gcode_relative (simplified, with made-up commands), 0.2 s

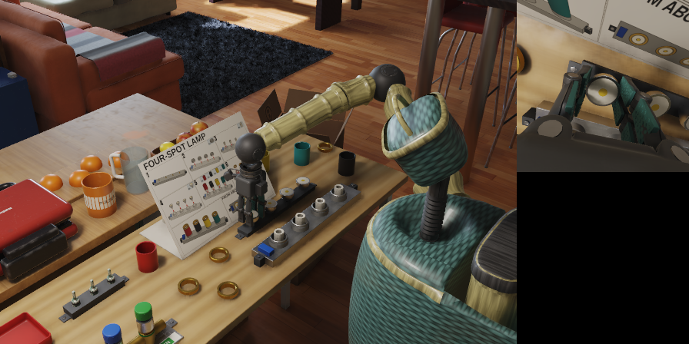R 625 -65 54, 0 0 -100, 5 -100 0, 44. Base. Camera -328 1010 1120, 55 -64 -54, -76 -65 -1

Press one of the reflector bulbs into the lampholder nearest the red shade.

G91 G1 X-15.4 Y4.2 Z26.4 A0.0 B0.1 C3.0 S34.1
